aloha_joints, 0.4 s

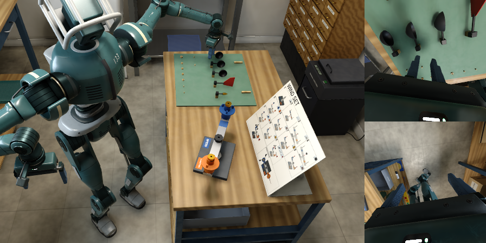R joints 136 101 -112 135 -79 113 -104, 257 -387 265, 0 -1 -100, -62 -78 0, 110. L joints 84 119 -101 80 95 -76 -25, 118 710 114, -4 -1 -100, 26 -96 0, 28. Torso joints 457. Base. Camera 931 -548 1182, -42 53 -74, 76 65 4
[1.474, 2.078, -1.771, 1.396, 1.650, -1.330, -0.428, 0.25, 2.375, 1.769, -1.955, 2.353, -1.387, 1.964, -1.821, 1.00, 0.457, 0.000, 0.000, 0.000]

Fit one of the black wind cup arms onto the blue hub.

[1.561, 1.949, -1.944, 0.901, 1.803, -1.319, -0.414, 0.25, 2.381, 1.762, -1.948, 2.348, -1.374, 1.972, -1.816, 1.00, 0.453, 0.000, 0.000, 0.000]
